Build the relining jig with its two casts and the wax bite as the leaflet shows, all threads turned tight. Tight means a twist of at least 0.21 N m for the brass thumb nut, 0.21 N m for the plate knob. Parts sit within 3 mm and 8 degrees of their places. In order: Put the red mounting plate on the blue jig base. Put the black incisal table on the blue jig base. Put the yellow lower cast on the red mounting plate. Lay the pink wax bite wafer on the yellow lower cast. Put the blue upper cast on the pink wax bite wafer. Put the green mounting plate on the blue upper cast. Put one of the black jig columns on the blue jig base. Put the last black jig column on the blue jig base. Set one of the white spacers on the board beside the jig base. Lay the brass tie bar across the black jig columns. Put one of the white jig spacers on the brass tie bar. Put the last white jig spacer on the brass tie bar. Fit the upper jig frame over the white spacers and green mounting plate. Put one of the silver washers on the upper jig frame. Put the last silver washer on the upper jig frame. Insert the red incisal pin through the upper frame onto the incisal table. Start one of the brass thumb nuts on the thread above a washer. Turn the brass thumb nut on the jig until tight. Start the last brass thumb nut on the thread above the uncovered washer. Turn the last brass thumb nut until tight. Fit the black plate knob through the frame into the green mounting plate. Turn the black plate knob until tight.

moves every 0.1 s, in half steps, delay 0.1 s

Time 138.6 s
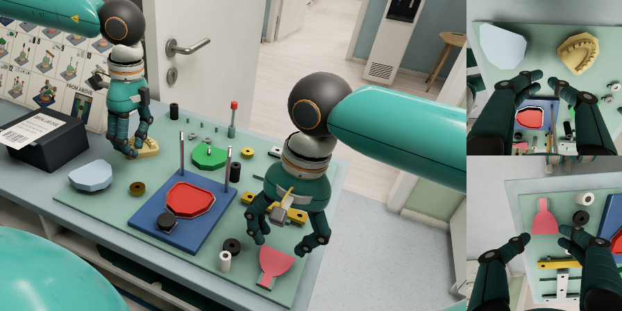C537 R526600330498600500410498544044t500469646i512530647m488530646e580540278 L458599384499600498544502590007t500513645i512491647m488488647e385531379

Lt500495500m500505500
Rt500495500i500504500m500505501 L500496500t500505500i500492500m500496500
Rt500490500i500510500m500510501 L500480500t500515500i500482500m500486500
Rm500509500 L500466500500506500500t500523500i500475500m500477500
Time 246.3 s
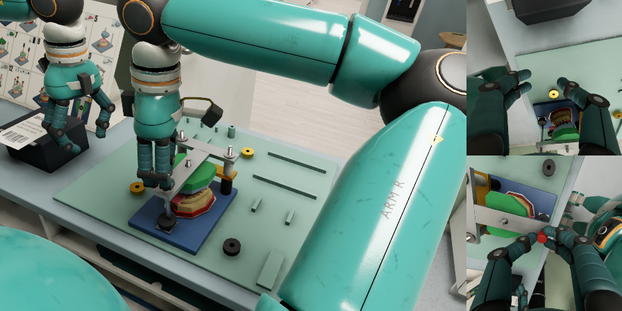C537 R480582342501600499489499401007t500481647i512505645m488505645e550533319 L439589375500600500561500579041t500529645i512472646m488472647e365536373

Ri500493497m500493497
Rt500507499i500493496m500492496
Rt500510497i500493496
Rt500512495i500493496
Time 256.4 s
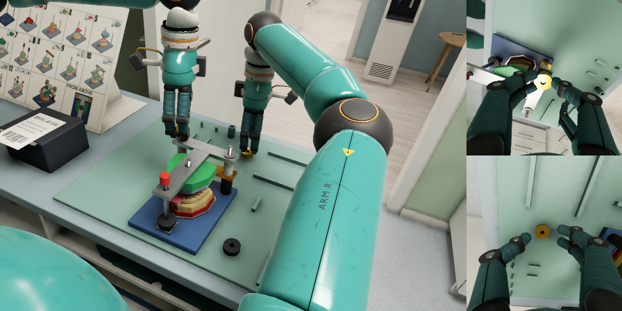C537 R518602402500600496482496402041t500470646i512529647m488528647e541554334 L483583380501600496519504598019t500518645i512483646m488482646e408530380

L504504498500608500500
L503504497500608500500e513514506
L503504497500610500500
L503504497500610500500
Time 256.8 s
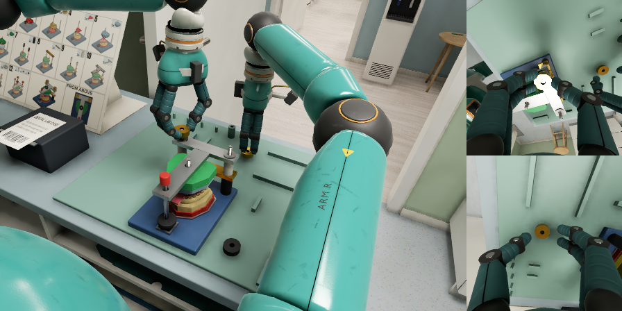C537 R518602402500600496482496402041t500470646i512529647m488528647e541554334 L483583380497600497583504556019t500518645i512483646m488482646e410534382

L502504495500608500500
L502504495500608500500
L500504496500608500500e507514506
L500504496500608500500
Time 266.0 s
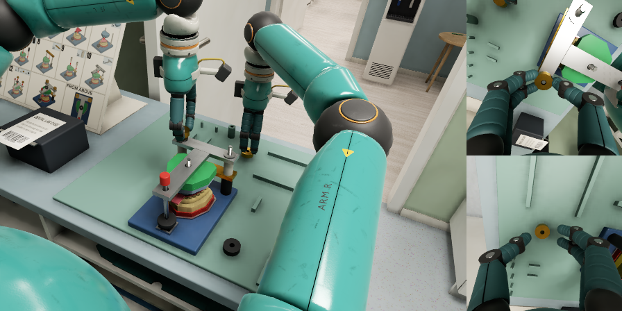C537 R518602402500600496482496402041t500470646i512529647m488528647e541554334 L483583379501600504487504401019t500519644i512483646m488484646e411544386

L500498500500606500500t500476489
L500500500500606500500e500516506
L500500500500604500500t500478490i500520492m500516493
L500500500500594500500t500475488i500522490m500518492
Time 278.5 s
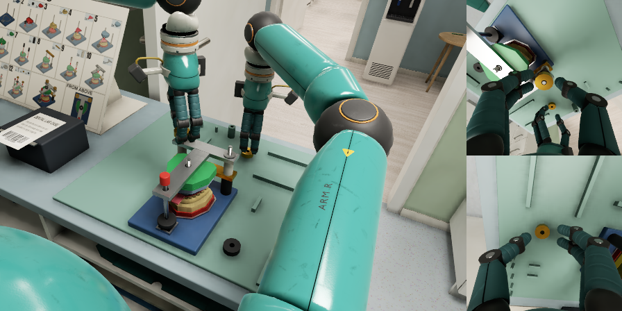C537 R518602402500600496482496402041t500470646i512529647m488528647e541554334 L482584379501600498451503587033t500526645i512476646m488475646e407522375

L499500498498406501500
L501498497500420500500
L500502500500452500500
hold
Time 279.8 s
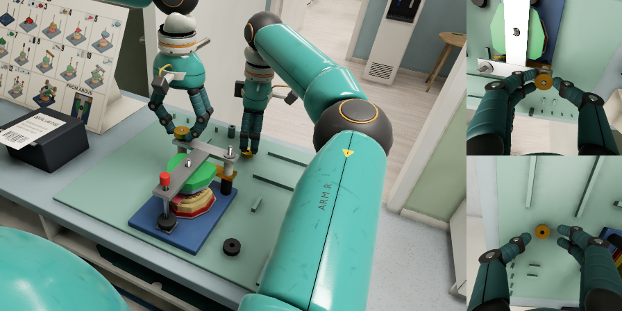C537 R518602402500600496482496402041t500470646i512529647m488528647e541554334 L482584379503600499405503531023t500521645i512480646m488481646e407520373

L500500500500526500500i500499501
L500500500500556500500t500499500i500501500m500499500
L500500500500586500500t500486496i500509497m500508497
L500500500500602500500t500477491i500517494m500516494
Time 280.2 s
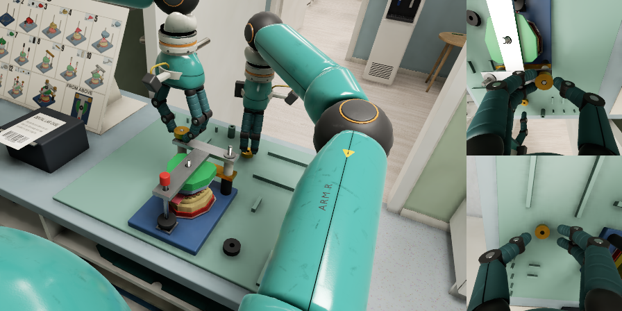C537 R518602402500600496482496402041t500470646i512529647m488528647e541554334 L483584379502600498419503558024t500522645i512481647m488481646e407522375

L503500501500606500500t500483493i500512495m500514495
L503500501500606500500t500483493m500515495
L502500499500606500500t500480491i500514494m500517493e507518512
L502498499500608500500t500477489i500516493m500520492
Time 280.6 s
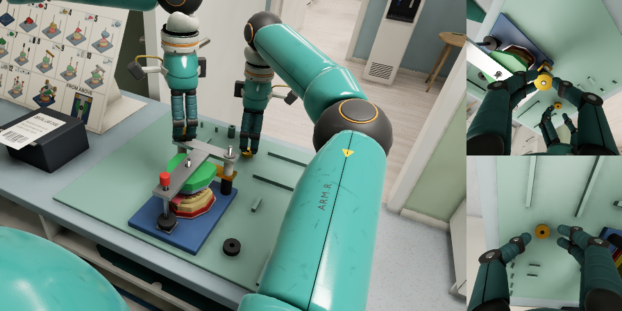C537 R518602402500600496482496402041t500470646i512529647m488528647e541554334 L482584379500600497483503598019t500519645i512484646m488482646e408528379

L504498498500606500500t500478490m500519493
L504500498500606500500t500476488i500517493m500521491
L501498497499606498500t500477489i500516493m500519492e507516508
L501498497499606498500t500475487i500519492m500522490
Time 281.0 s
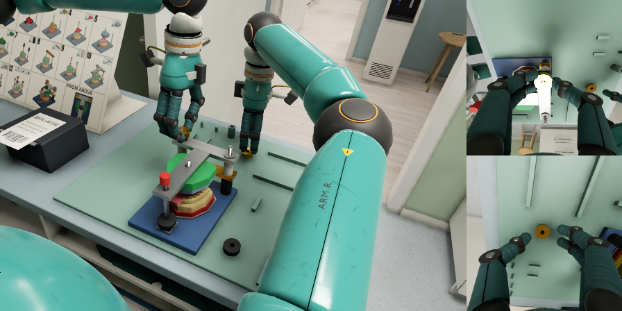C537 R518602402500600496482496402041t500470646i512529647m488528647e541554334 L483584379498600498558503582019t500519644i512484645m488482646e410532381

L501498497500606500500t500472485i500521491m500524489
L501498497500608500500t500470484i500522490m500525488
L500498496500606500500e505514507
L500498496502606499500
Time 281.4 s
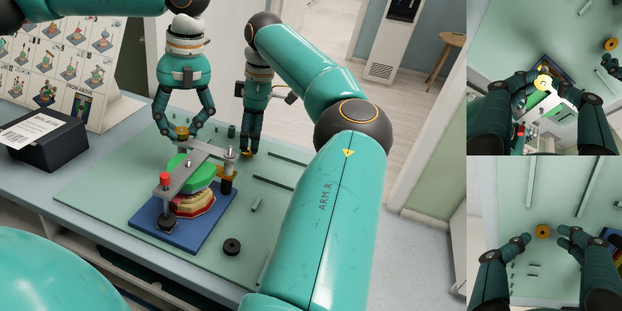C537 R518602402500600496482496402041t500470646i512529647m488528647e541554334 L483584379497600499599503517018t500519644i512484645m488482646e411536383

L498498496500606500500t500473486i500519492m500523490
L498498496500606500500t500471484i500522490m500526488
L499498498500606500500m500525488e498512505
L499498498500606500500
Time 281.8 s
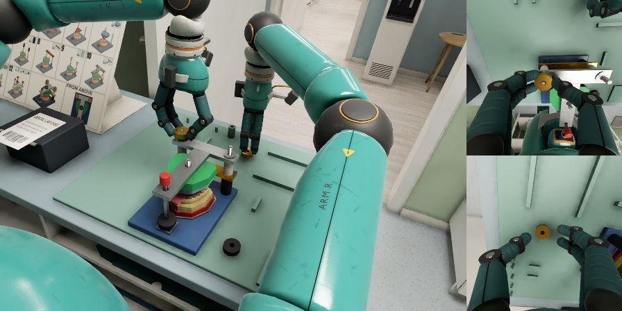C537 R518602402500600496482496402041t500470646i512529647m488528647e541554334 L483584379497600502582503442018t500518644i512484645m488482646e412540385

L497498499500606500500
L497498499499606498500t500476488i500518493m500522491
L497498499499606498500t500480491i500514495m500518493e493510505
L497498499500606500500e488492498
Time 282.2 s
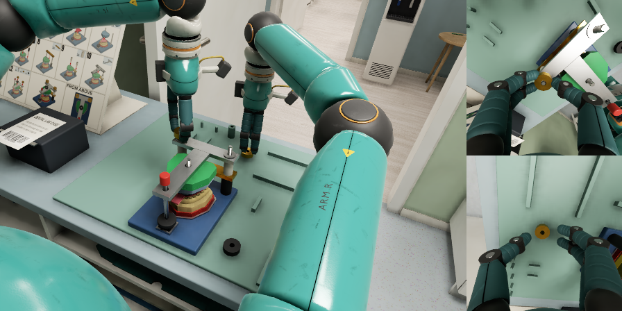C537 R518602402500600496482496402041t500470646i512529647m488528647e541554334 L483584379500600503517503402019t500519644i512484646m488482646e412544386

L498498501500606500500i500515494
L498498501500606500500t500478490i500516493m500520492
L498498501500606500500m500519492e498514505
L498498501500606500500t500479490i500515494e491496499
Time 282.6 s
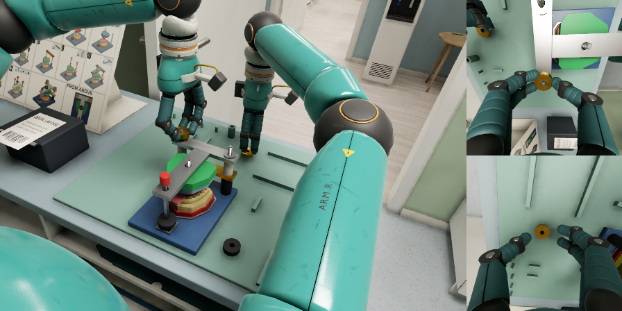C537 R518602402500600496482496402041t500470646i512529647m488528647e541554334 L483584379502600503443503418019t500519644i512484646m488482646e410545387

L498498501500604500500
L501498502500596500500t500476489i500517493m500521491e501506502
L501498502500580500500t500477489
L501498502500548500500t500478490i500516494m500520492
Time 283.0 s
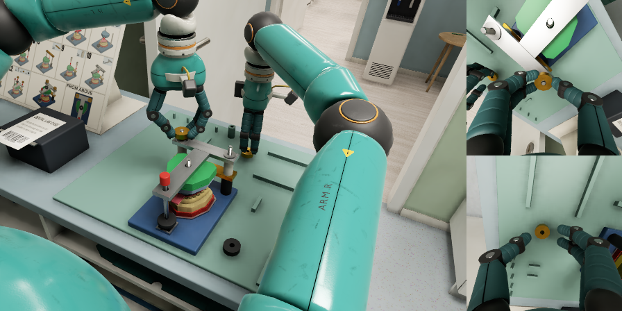C537 R518602402500600496482496402041t500470646i512529647m488528647e541554334 L482584379503600501403503477019t500519644i512484646m488482646e410546387

Lt500475487i500518492m500522490
Lt500478490i500516494m500520492
Lt500475487i500518492m500522490
Lt500479491i500515494m500518493
Lt500493497i500505498m500506498
Lt500501500i500499500m500499500
L500498500500498500500t500502500i500498500m500498500
L500500500500494500500t500502500i500497500m500497500
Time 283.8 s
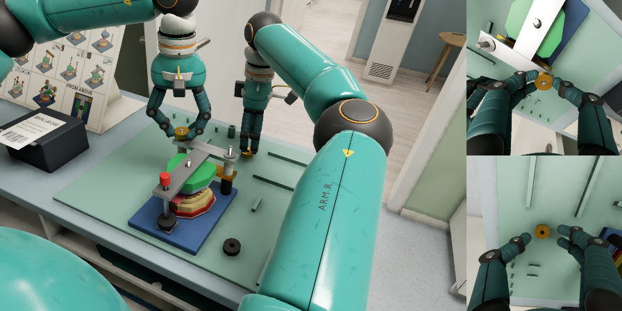C537 R518602402500600496482496402041t500470646i512529647m488528647e541554334 L482584379503600500400503491021t500521645i512483646m488481646e410547388

L500500500500486500500t500502500i500497500m500497500
L500500500500472500500
L500500500500440500500i500497500m500498500
L499500498500410500500t500501500i500496500m500498500e497478493
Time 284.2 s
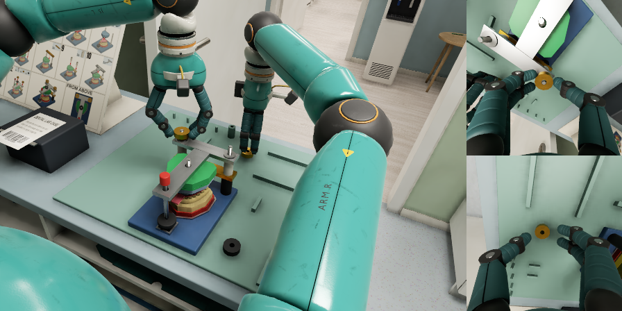C537 R518602402500600496482496402041t500470646i512529647m488528647e541554334 L483584379503600501402503480027t500523645i512480646m488478646e410546388

L501500497500398500500t500502500
L502500499500394500500
L500502500500392500500
L500500500500394500500e501478491
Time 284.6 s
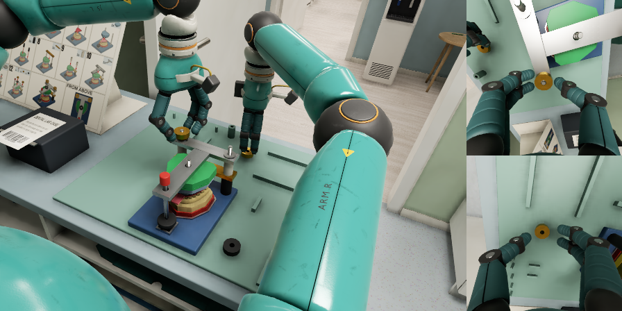C537 R518602402500600496482496402041t500470646i512529647m488528647e541554334 L483584379502600503439503421032t500525645i512476646m488476646e409542386

L502500499500394500500
L502498499500392500500
L502500499500394500500e504480490
L501500502500394500500
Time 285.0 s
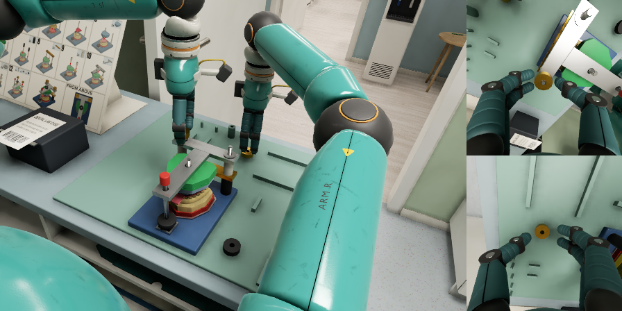C537 R518602402500600496482496402041t500470646i512529647m488528647e541554334 L483584379500600503514503401032t500525645i512476646m488476646e410538384

L501500502500394500500
L500500500500394500500e500478489
L500500500500394500500
L500500500500392500500
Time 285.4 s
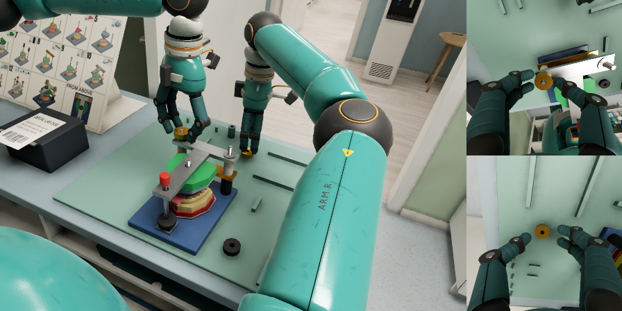C537 R518602402500600496482496402041t500470646i512529647m488528647e541554334 L483584379497600502580503440032t500525645i512476646m488476646e411534382

L501500502500392500500e500482489
L501500502500394500500
L500500500500394500500
L500500500500394500500e495478487
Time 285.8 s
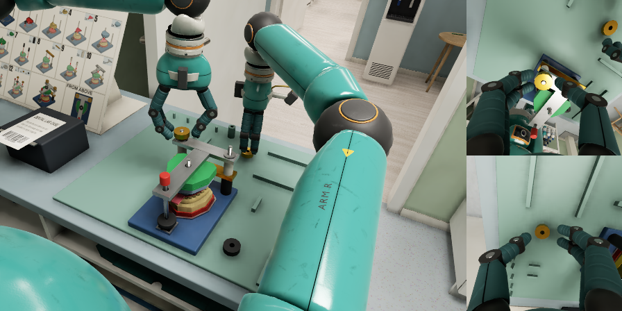C537 R518602402500600496482496402041t500470646i512529647m488528647e541554334 L483584379497600500599503515032t500525645i512476646m488476646e410530380

L499500503500394500500
L498498501500394500500
L500500500500392500500
L498500501500394500500e495476483
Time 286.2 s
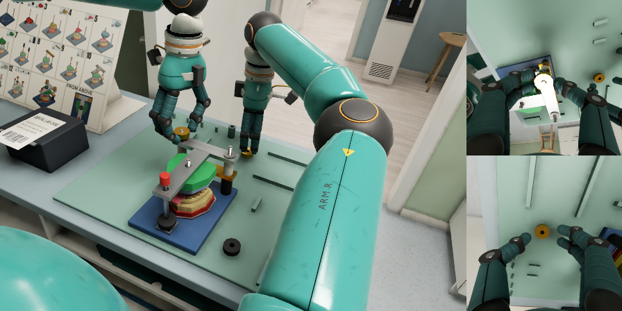C537 R518602402500600496482496402041t500470646i512529647m488528647e541554334 L483584379498600498559503580032t500525645i512476646m488476646e409526377

L498500501500394500500e495482487
L498498501500394500500e494494496
L500500500500392500500e493504503
L500500500500394500500
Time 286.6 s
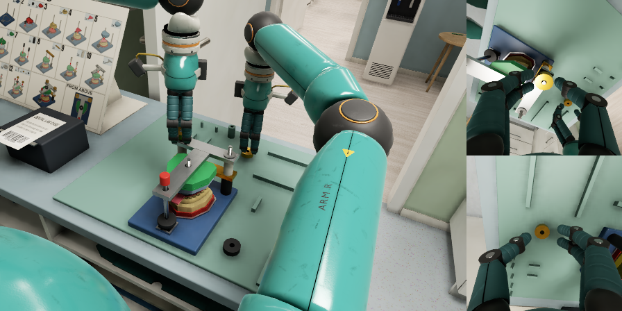C537 R518602402500600496482496402041t500470646i512529647m488528647e541554334 L483584379501600497485503599032t500525645i512476646m488476646e408523375

L499500498500404500500e494502502
L499498498500420500500
L498502501500452500500t500500501i500499501
hold
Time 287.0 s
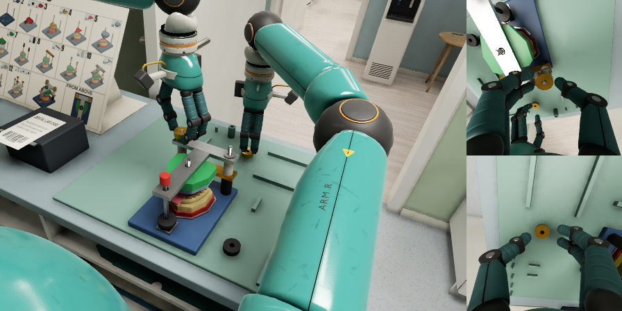C537 R518602402500600496482496402041t500470646i512529647m488528647e541554334 L483584379502600498425503566032t500525645i512476646m488476646e407523375

hold
hold
Lt500495500i500505500m500504500
Lt500494500i500506500
L502500499500502500500t500494500i500506500m500504501
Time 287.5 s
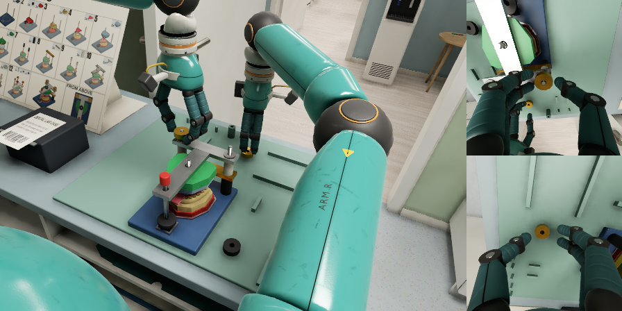C537 R518602402500600496482496402041t500470646i512529647m488528647e541554334 L482584379503600499420503560031t500524646i512476647m488477646e407522375

L502500499500504500500t500494500i500506500m500504501
L500500500500512500500t500499500m500505500
L500500500500526500500t500492497i500505498m500505498
L502500499500558500500t500480491i500513494m500513494
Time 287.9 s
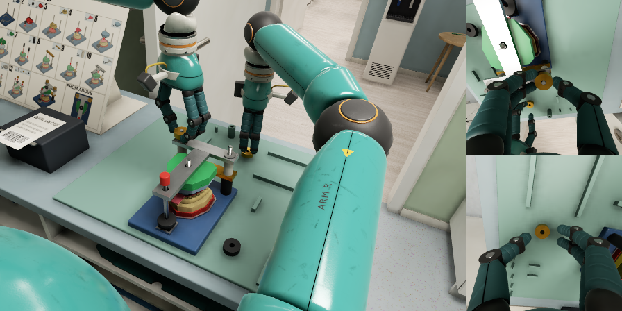C537 R518602402500600496482496402041t500470646i512529647m488528647e541554334 L482584379502600499423503563022t500521647i512482647m488481647e407522375

L502500499500588500500t500471485i500520491m500520491
L502500499500602500500t500474487i500518492m500518492
L502498499500606500500t500473486i500519492m500520492
L502498499500608500500t500472485i500520491m500521491
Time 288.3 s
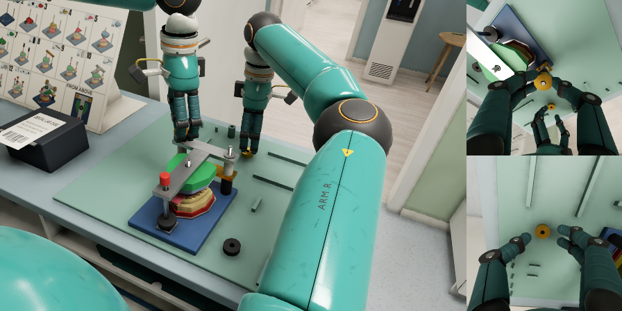C537 R518602402500600496482496402041t500470646i512529647m488528647e541554334 L482584379501600498469503595019t500518645i512484646m488482646e407527378

L502498499500608500500t500471485i500521491m500522491
L501498497500606500500e510516509
L501498497500606500500t500471484m500522490
L501498497500606500500
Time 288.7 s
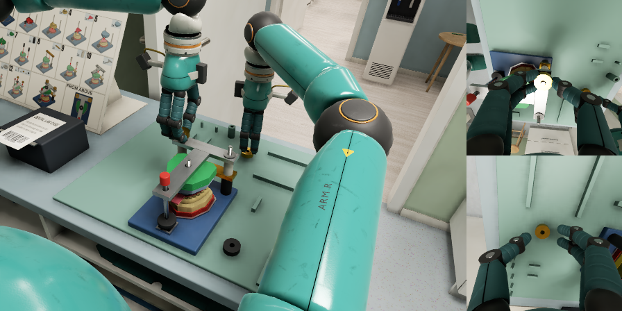C537 R518602402500600496482496402041t500470646i512529647m488528647e541554334 L483584380499600498545503589018t500518645i512484646m488482646e409532381

L501498497500608500500
L501498497500608500500e505514507
L499498498500608500500t500470484i500522490m500523490
L499498498500606500500i500523490
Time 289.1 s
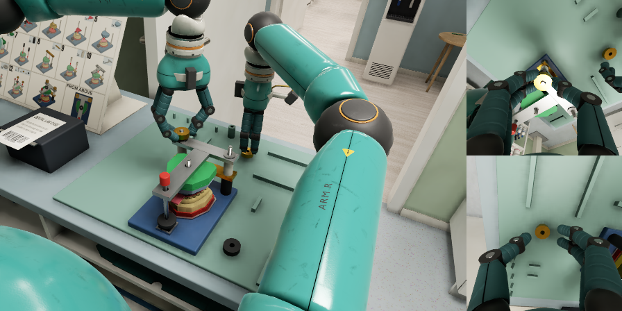C537 R518602402500600496482496402041t500470646i512529647m488528647e541554334 L483584379497600499595503530018t500518645i512484646m488482646e411536383

L499498498500606500500
L497498499499606498500e500514506
L497498499499606498500
L497498499500596500500
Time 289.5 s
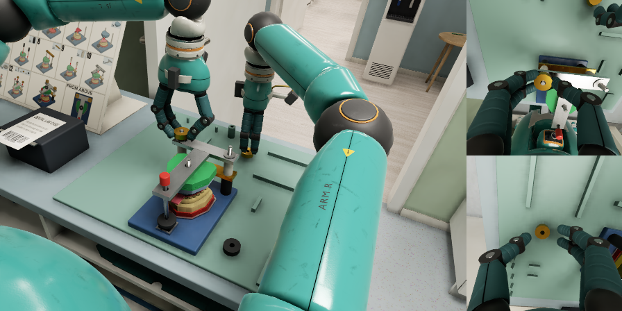C537 R518602402500600496482496402041t500470646i512529647m488528647e541554334 L483584379497600501589503454018t500518645i512484646m488482646e412540385

L497498499500582500500
L497498499500550500500
L495498498500520500500
Li500517492m500525489
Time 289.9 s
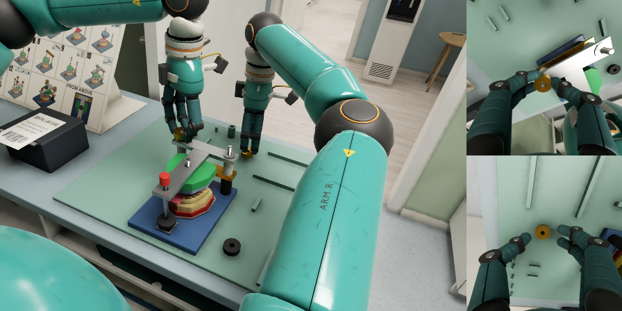C537 R518602402500600496482496402041t500470646i512529647m488528647e541554334 L484584379499600503551503414017t500518645i512487645m488481646e412543386

Lt500472486i500516493m500524490
R497502499t500504500i500495500m500496500 Lt500478490i500512495m500518493
R494514502t500505500i500494500m500495500 Lt500492497i500504498m500506498
R493526505t500505500i500494500m500495500 Lt500501500i500499500m500499500
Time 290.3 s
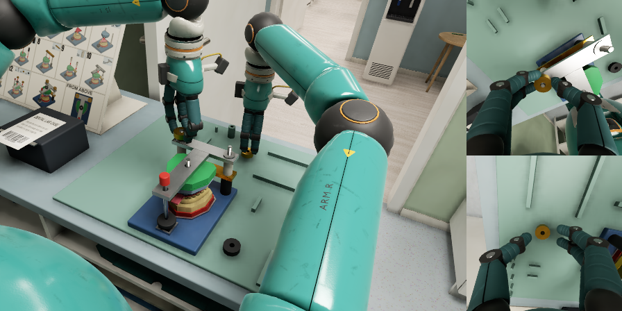C537 R518603402500600496482496402037t500472646i512526647m488527647e541554334 L484584379499600503550503414017t500518645i512487645m488481646e412543386

R493530505t500505500i500494500m500495500 L495500498t500502500i500499500m500498500
R495524504t500505500i500494500m500495500 L495500498t500502500i500498500m500497500
R498516501t500505500i500494500m500495500 Lt500503500i500497500m500496500
R500508500t500505500i500494500m500495500 L495498498t500509500i500487500m500491500
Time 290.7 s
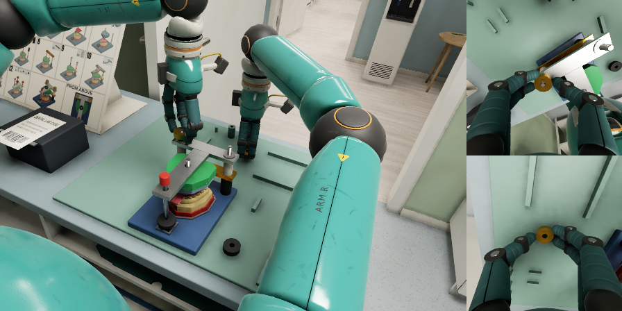C537 R517608403500600496482496402024t500478646i512519647m488521647e540557335 L483584379499600503549503413024t500522645i512484646m488478647e412543386

R500504500t500500499i500500499m500495500 L496484500i500485500m500494500
Rt500506498i500495498m500496499 L495470504500496500500t500505500i500488500
Rt500512495i500491496m500493497 L483464522500482500500i500496500e483472490
R500502500i500491497m500493497 L464468545499466498500i500501501e459466489
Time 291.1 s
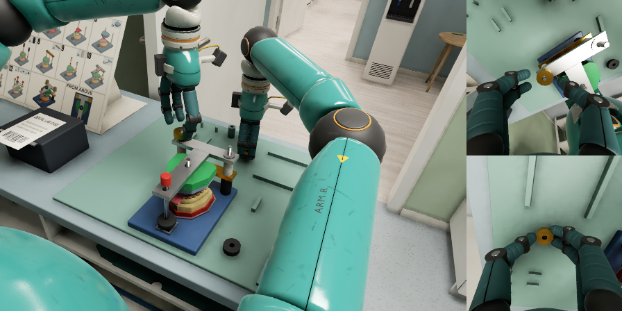C537 R517609403500600496482496402021t500480645i512517646m488518647e541558335 L482580380499600503551503414042t500530646i512470646m488472647e412541385

Rt500512496i500491497m500492497 L446486565498450496500e439480494
Rt500512496 L438512575497442497500i500501500e436502502
L438540577497444499500
R500498500m500491497 L445556568498450501500
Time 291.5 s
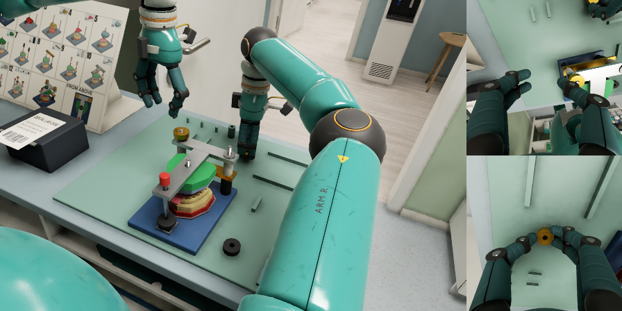C537 R517609403500600496482496402019t500481645i512517646m488518646e541558335 L470579394500600501579500439041t500530646i512471647m488471647e400537384

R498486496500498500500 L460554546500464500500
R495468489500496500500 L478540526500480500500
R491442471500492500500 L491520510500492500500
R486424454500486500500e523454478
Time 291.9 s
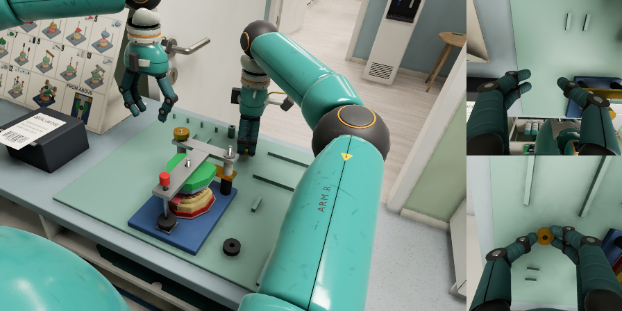C537 R516605401500600496484496401019t500481645i512517646m488518646e541556334 L463589402500600500591500458041t500530646i512471646m488471647e392543386

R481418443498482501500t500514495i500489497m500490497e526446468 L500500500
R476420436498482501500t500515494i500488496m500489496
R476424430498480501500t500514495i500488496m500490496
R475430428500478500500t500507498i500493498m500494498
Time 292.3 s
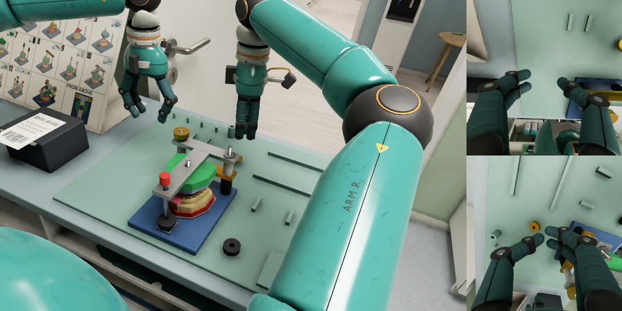C537 R512588389501600496497496400000t500493640i512507643m488509643e547546328 L463590402500600500591500459041t500530646i512471646m488471647e391543386

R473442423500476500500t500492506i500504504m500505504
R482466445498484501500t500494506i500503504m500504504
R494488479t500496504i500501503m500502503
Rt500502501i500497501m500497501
